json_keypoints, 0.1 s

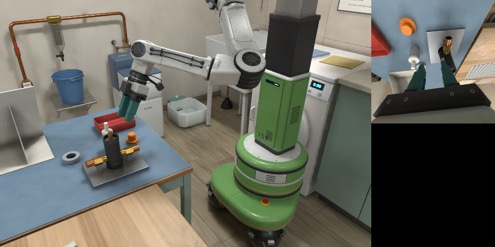R 774 58 955, 47 6 -88, -12 99 0, 40. Camera 1068 933 1415, -46 -75 -48, -85 53 -1
{"arm": {"points": [718.2, 50.6, 1060.8, 778.1, 28.2, 954.9, 770.7, 87.4, 955.1]}}

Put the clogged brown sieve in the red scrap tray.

{"arm": {"points": [749.8, 78.5, 1086.7, 810.9, 60.1, 980.8, 799.7, 118.7, 980.9]}}
